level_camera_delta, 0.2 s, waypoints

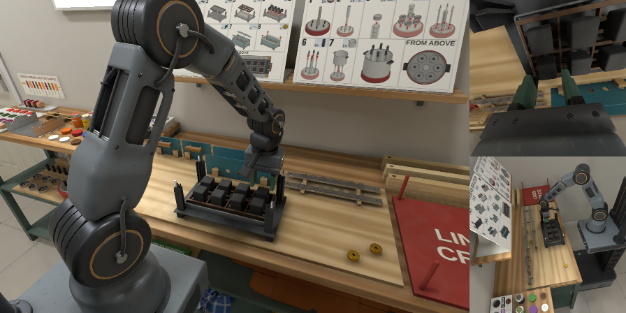R 69 439 582, 0 100 0, -94 0 34, 46. Base. Camera 560, -1 52 85, 100 3 0

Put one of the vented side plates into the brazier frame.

R499459507500492500500 B500500500
